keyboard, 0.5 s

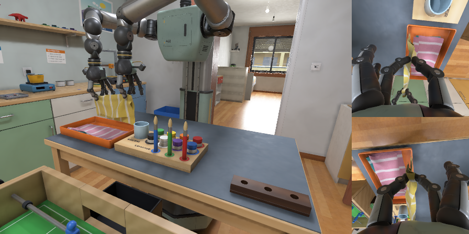R -376 175 895, 0 100 -1, 46 1 89, 0, tips 0 -9 145, 23 77 145, 0 8 148, -23 87 141. L -212 141 803, 0 100 -1, -45 -1 -89, 0, tips 0 11 146, 23 -78 145, 0 -6 147, -23 -78 145. Base. Camera 318, 1 29 96, 100 -2 0

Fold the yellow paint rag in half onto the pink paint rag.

R> a4 f17 s8 x1 L> a4 f20 s7
